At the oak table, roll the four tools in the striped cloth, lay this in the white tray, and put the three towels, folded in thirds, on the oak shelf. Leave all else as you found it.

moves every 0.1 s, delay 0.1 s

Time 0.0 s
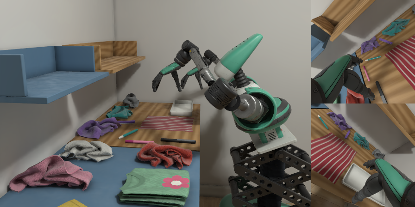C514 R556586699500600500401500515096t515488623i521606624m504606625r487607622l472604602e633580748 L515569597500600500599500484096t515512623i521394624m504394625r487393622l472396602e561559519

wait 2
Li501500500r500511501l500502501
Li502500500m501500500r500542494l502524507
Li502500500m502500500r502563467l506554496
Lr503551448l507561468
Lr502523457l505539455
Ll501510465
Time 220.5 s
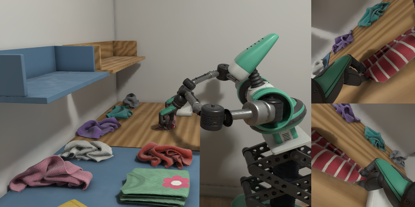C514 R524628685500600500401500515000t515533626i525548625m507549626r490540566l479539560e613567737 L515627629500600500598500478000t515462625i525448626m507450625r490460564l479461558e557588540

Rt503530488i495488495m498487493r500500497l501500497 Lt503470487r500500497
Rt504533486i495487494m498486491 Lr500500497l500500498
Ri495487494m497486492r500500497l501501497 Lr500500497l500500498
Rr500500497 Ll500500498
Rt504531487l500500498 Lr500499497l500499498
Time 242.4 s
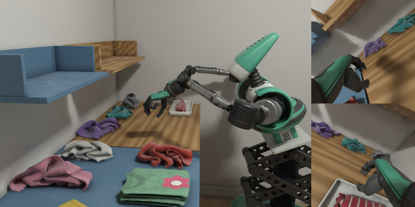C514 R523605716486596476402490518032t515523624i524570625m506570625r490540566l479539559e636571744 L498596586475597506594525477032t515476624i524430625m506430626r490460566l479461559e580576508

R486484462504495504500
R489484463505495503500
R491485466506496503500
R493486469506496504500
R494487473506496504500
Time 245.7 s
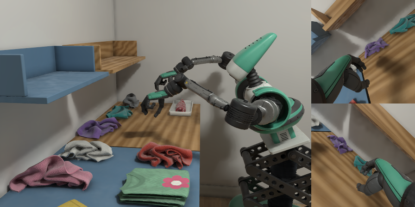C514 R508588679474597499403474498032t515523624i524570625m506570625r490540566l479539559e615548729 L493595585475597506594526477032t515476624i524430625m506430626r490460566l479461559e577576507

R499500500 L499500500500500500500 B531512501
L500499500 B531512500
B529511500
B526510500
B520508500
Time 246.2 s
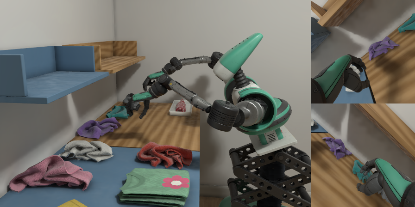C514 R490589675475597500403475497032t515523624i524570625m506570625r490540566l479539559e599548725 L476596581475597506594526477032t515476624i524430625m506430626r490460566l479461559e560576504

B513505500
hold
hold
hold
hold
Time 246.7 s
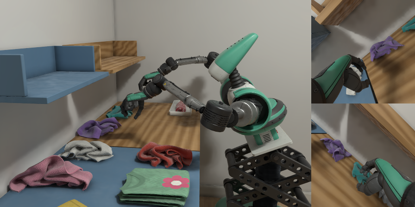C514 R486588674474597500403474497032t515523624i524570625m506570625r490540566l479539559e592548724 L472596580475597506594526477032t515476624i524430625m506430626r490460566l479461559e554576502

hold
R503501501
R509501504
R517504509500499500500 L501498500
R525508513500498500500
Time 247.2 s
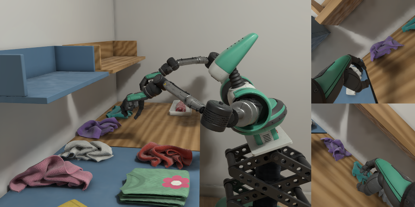C514 R488589675474597500403474497032t515523624i524570625m506570625r490540566l479539559e594548725 L472596580475597506594526477032t515476624i524430625m506430626r490460566l479461559e554576502

R531510517500497500500
R535512518500497500500
R536512518500497500500
R536512518500497499500
R533511517500497499500
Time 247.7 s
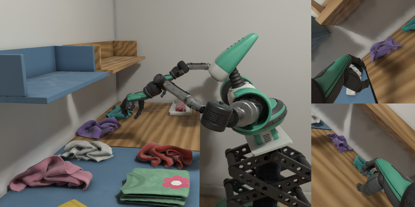C514 R503594683474596498404474493032t515523624i524570625m506570625r490540566l479539559e609561736 L472596580475597506594526477032t515476624i524430625m506430626r490460566l479461559e554576502

R529510514500497499500
R521507510
R512504506
R505502503
hold
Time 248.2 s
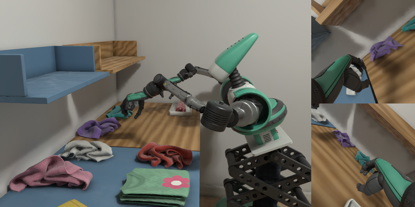C514 R516599689474597497404474490032t515523624i524570625m506570625r490540566l479539559e620580740 L472596580475597506594526477032t515476624i524430625m506430626r490460566l479461559e554576502

hold
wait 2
R500499501
R500500504499501500500
R500500506498503500500
R499500509496504500500
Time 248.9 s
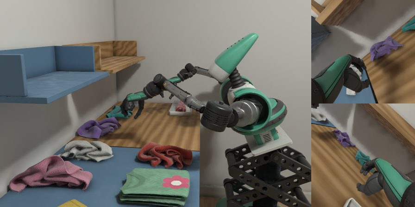C514 R516599690475597497404474490032t515523624i524570625m506570625r490540566l479539559e620581740 L472596580475597506594526477032t515476624i524430625m506430626r490460566l479461559e554576502

R498500511496505500500
R498502512495506500500
R498503513494507500500
R497503514493507500500e503514500
R496504513492507500500
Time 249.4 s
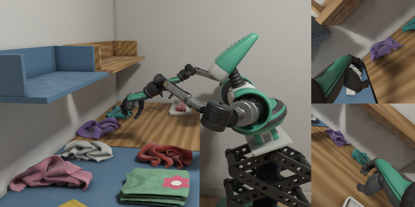C514 R515600696474596491403474502032t515523624i524570625m506570625r490540566l479539559e622585740 L472596580475597506594526477032t515476624i524430625m506430626r490460566l479461559e554576502

R495506511491507500500
R493505509490507500500
R492507506490506499500
R490509502490505499500e485534497 Le499500500
R488509497489504499500e479543496
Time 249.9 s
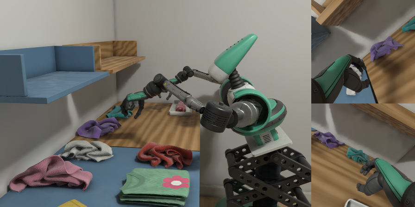C514 R512603701473594478404477518032t515523624i524570625m506570625r490540566l479539559e623589740 L472595580475597506594526477032t515476624i524430625m506430626r490460566l479461559e554577502

R483509487487503499500e470544494
R477511476487501498500e463535493
R476512470489499497500e462525493
R478507470492499498500e467514493
R481503469494498498500e468508493
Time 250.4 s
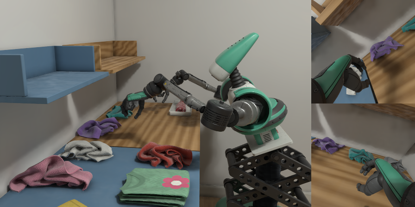C514 R504607695475589462405484526032t515523624i523570625m506570625r490540566l479539559e611605738 L472596580475597506594526477032t515476624i524430625m506430626r490460566l479461559e554576502

R481500464495497498500e466503492
R481500461497497498500e464499491
R482498458499496498500e464494490
R484497457502496498500e464490489
R486496458504496499500e465484488
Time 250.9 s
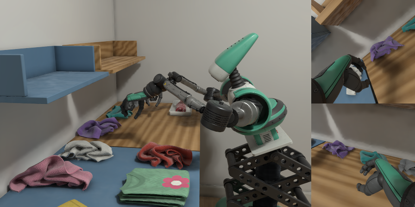C514 R494608675481587455403490522032t515523624i523570625m506570625r490540566l479539559e592606733 L472596580475597506594526477032t515476624i524430625m506430626r490460566l479461559e554576502

R488496460506496499500e468481488
R490496463507497499500e470477487
R491495467509498500500e473474487
R492496471510499501500e476472487
R492496476511499502500e479471486
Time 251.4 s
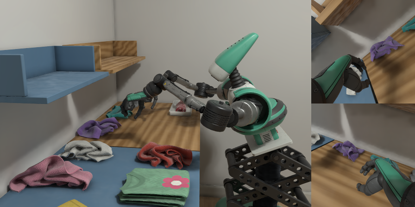C514 R488606655485592464402490515032t515523624i523570625m506570625r490540566l479539559e575595726 L472596580475597506594526477032t515476624i524430625m506430626r490460566l479461559e554576502

R492495481511500502500e482471486
R493495486511501503500e486471487
R494496490511502503500e489471487
R494494494511503503500e491472487
R494493497510503503500e493475488
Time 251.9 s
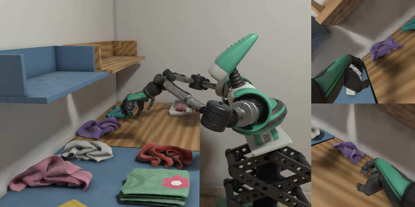C514 R484605647482597481402485513032t515523624i523570625m506570625r490540566l479539559e566580719 L472596580475597506594526477032t515476624i524430625m506430626r490460566l479461559e554576502

R495495499509502503500e495478489
R495495501508502503500e497481491
R496494501507502503500e499485494
R497495502505502503500e498490494
R498496501504501502500e500490496
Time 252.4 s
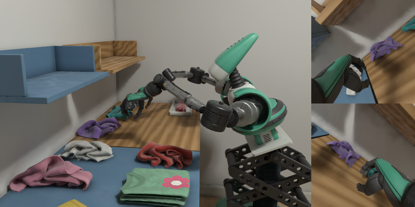C514 R481602647476597500404477514032t515523624i523570625m506570625r490540566l479539559e564569714 L472596580475597506594526477032t515476624i524430625m506430626r490460566l479461559e554576502

R499499501502501501500
hold
hold
hold
hold
hold
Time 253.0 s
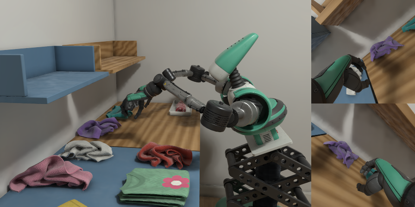C514 R480601647474597504405474515032t515523624i523570625m506570625r490540566l479539559e564567713 L472596580475597506594526477032t515476624i524430625m506430626r490460566l479461559e554576502

hold
R501500500
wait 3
R498501499500502500500t500499500i500501500m500501500
R494503498500504499500
R486507495500507499500
R479511494500511498500
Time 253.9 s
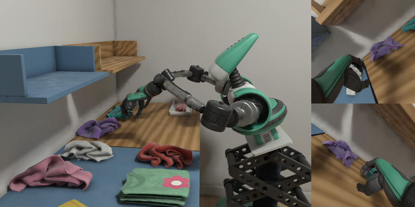C514 R478602647475597505405475518034t515522624i524571625m506571625r490540566l479539559e563567712 L472596580475597506594526477032t515476624i524430625m506430626r490460566l479461559e554576502

R474514492499514498500
R472516491499516498500
R472516491499517498500
R472516492499516498500e481504458
R473515492499515498500
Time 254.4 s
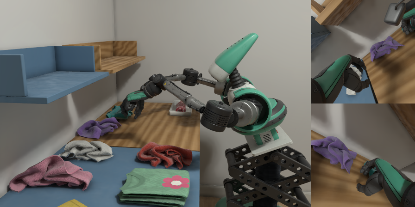C514 R466609643481598508411479541034t515522624i524571625m506571625r490540566l479539559e552569695 L472596580475597506594526477032t515476624i524430625m506430626r490460566l479461559e554576502

R476512493499513498500
R483509495499509499500
R490505498500506500500
R496502499
hold
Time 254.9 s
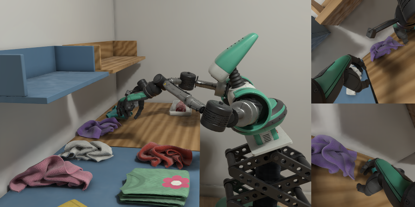C514 R455615640486598511421483559034t515522624i524571625m506571625r490540566l479539559e546573678 L472596580475597506594526477032t515476624i524430625m506430626r490460566l479461559e554576502

hold
hold
R497503500499500499500
R494507500
R489512499498500497500
R486515499497500497500
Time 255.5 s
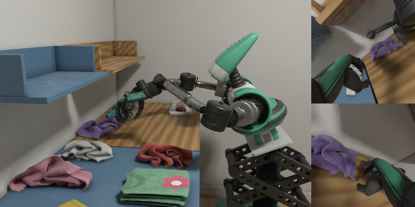C514 R454617640487599510421484559034t515522624i524571625m506571625r490540566l479539559e546574676 L472596580475597506594526477032t515476624i524430625m506430626r490460566l479461559e554576502

R487519499497500497500
R490519500
R494516500499500499500
R497511500
R499506499
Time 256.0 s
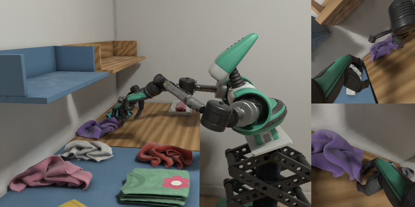C514 R448626640492599506420490560034t515522624i524571625m506571625r490540566l479539559e544580669 L472596580475597506594526477032t515476624i524430625m506430626r490460566l479461559e554576502

hold
hold
hold
R500499501t500505500i500495500m500495500
hold
Rt500505500i500495500m500495500
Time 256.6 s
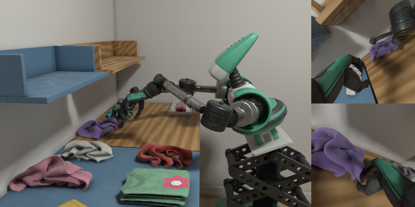C514 R448628640492599506420490560032t515523624i524570625m506570625r490540566l479539559e544581668 L472596580475597506594526477032t515476624i524430625m506430626r490460566l479461559e554576502

Rt500504500i500495500m500495500
Rt500504500i500495500m500495500
Rt500504500i500495500m500495500
Rt500504500i500495500m500495500
Rt500504500i500495500m500495500
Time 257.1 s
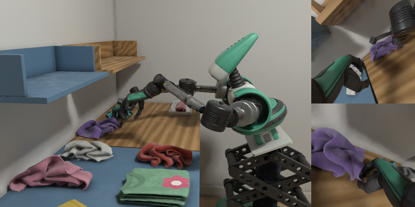C514 R448628640492599506420490560017t515530624i524562625m506562625r490540566l479539559e544581668 L472596580475597506594526477032t515476624i524430625m506430626r490460566l479461559e554576502

Rt500504500i500495500m500495500
Rt500504500i500494500m500495500
Rt500505500i500494500m500495500
Rt500505500i500494500m500495500
Rt500505500i500493499m500495500
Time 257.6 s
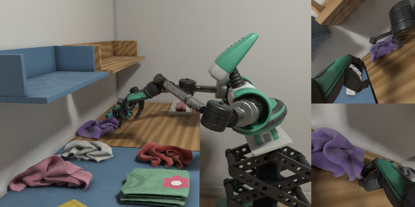C514 R448628640492599506420490560003t515536625i524554626m506554626r490540566l479539559e544581668 L472596580475597506594526477032t515476624i524430625m506430626r490460566l479461559e554576502

Rt500507499i500493498m500494499
Rt500506499i499495498m500496499
Rt501518494i497491497m499492496r500501499l500500499
Rt503530487i494485494m498487492r500500497l500500497
Rt505539480i493480491m498482489l501500497
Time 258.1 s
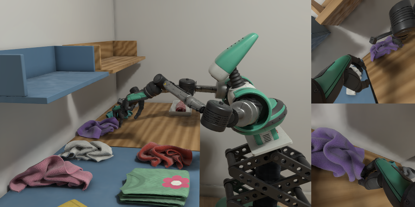C514 R448628640492599506420490560000t515536626i525551626m507551626r490540566l479539559e544581668 L472596580475597506594526477032t515476624i524430625m506430626r490460566l479461559e554576502

Rr500500497
Ri495479490r500500497l501501498
Rr500500497l500500498
Ri494481491r500500497l500500498
Rt507538480r500500497l500500498
R501498500l500501498
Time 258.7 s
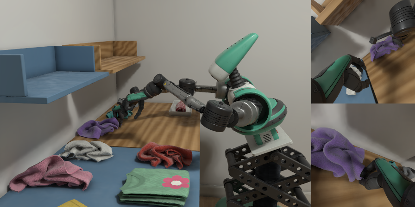C514 R448628640492599506420490560000t513538625i525548625m506549625r491540560l479539555e544581668 L472596580475597506594526477032t515476624i524430625m506430626r490460566l479461559e554576502

R501496501r500501498l500501498
R503491502500499500500
R505486504500498501500r499501499l500501499
R508483508501495502500r499501499l500501499
R512485514501491502500
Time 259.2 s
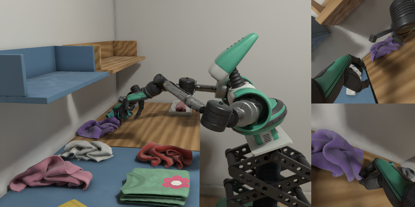C514 R449624641491599506420489559000t513538625i524549625m506549625r490541557l479541552e545579671 L472596580475597506594526477032t515476624i524430625m506430626r490460566l479461559e554576502

R515488518502488503500r500501499
R516491521502486504500r500501499
R517493520502485504500r500502499
R516493519501486503500
R513494514501489502500
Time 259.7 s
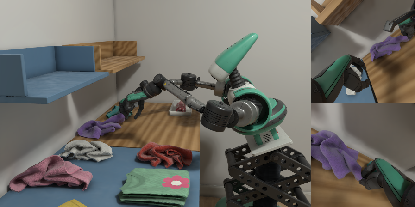C514 R456619650484598507410482540000t513538625i524549625m506549625r490542556l478542551e550576694 L472596580475597506594526477032t515476624i524430625m506430626r490460566l479461559e554576502

R508496509501493502500
R504498505501496501500
R502499502500498500500
hold
hold
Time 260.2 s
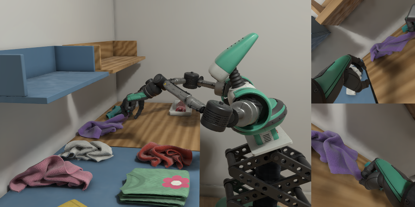C514 R459617654480598506406479528000t513538625i524548625m506549625r490543556l478542551e555576704 L472596580475597506594526477032t515476624i524430625m506430626r490460566l479461559e554576502

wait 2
L497501501t500502500i500498500m500498499
L493504503500501500500
L485508506500502500500m500498500
L477512508500503500500
L470516510500504500500
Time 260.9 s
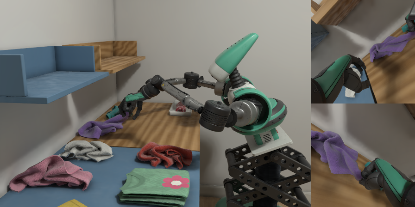C514 R460617654480598506406479528000t513538625i524548625m506549625r490543556l478542551e555576704 L468597581475597506594526476035t515478624i524428625m506428625r490460566l479461559e552576504

L467518511500505500500
L466519511500505500500
L466519511500505500500e482503521
Re500497500 L465518512500505500500e482503524
L466517512500504501500e482505525
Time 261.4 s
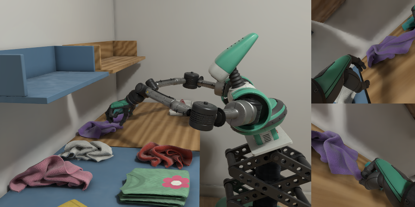C514 R460617654480598506406479528000t513538625i524548625m506549625r490543556l478542551e555576704 L451607587477597508592524468036t515478624i524428625m506428625r490460566l479461560e543579514

L469516511500504501500e484506525
L473514509500504501500
L481510506
L489506504500501500500
L495501501
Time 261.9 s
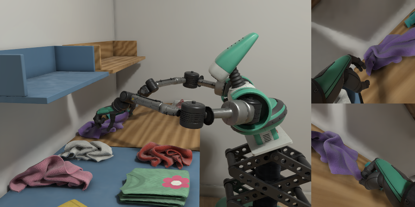C514 R459617654480598506406479528000t513538625i524548625m506549625r490543556l478542551e555575704 L437614592478597510589524462036t515478624i524428625m506428625r490460566l479461560e535582526

hold
hold
hold
L498503502
L494506504
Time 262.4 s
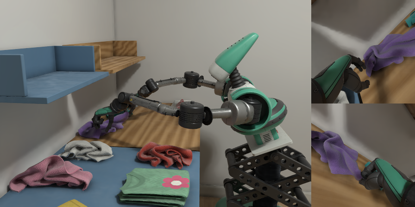C514 R460617654480598506406479528000t513538625i524548625m506549625r490543556l478542551e555575704 L435615593478597510589524461036t515478624i524428625m506428625r490460566l479461560e535582527

L490510506
L488513507
L488517508500500501500
L489517507
L493514505
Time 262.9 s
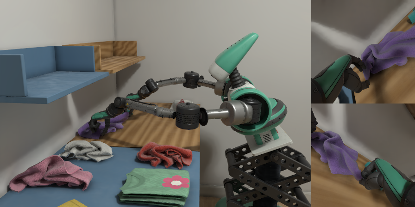C514 R460617654480598506406479528000t513538625i524548625m506549625r490543556l478542551e555575704 L430621596478597510589524461036t515478624i524428625m506428625r490460566l479461560e532585533

L495509503
L498505501
hold
hold
hold
Lt499498500i500502500m500503500
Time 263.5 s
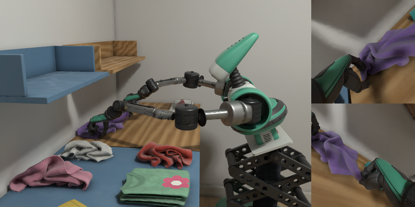C514 R460617654480598506406479528000t513538625i524548625m506549625r490543556l478542551e555575704 L427625598477597510589525461035t515478624i524428625m506428625r490460566l479461560e531587537

Lt500496500i500504500m500505500
L500503500m500505500
Li500504500m500505500
Lt500497500i500504500m500505500
Li500505500m500505500
Li500505500m500505500
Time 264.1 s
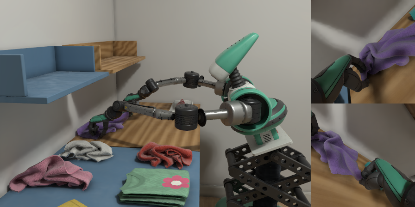C514 R460617654480598506406479528000t513538625i524548625m506549625r490543556l478542551e555575704 L427625598477597510589525461026t515474624i524432625m506435625r490460566l479461560e531587537

Lt500497501i500505500m500505500
Li500506500m500505500
Lt500496501i500506500m500505500
Lt500495500i500507500m500505500
Lt500494500i500508500m500505500
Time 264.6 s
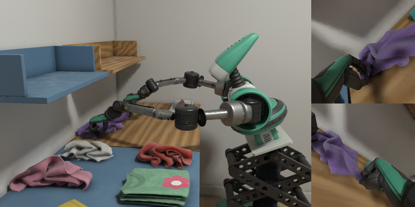C514 R460617654480598506406479528000t513538625i524548625m506549625r490543556l478542551e555575704 L427625598477597510589525461016t515471625i524437626m506442625r490460566l479461560e531587537

Lt500494500i499509499m500505500
Lt500494500i499504499m500505500
Lt500494500m500506500
Lt500494500
Lt500493499
